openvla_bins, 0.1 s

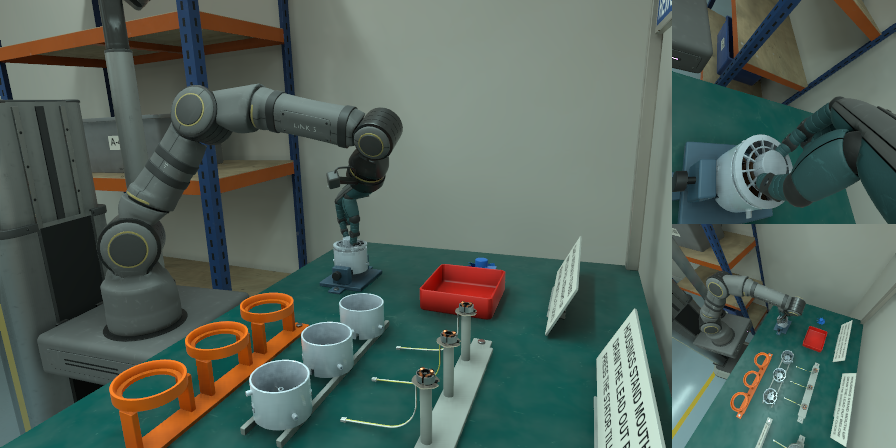R 25 24 856, 6 97 24, -37 -20 91, 11, tips 14 23 104, 12 55 105, 6 38 53. Base. Camera 313, -6 -97 -24

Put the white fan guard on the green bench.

128 127 128 129 127 128 0 128 128 128 128 128 128 128 128 128 128 128 128
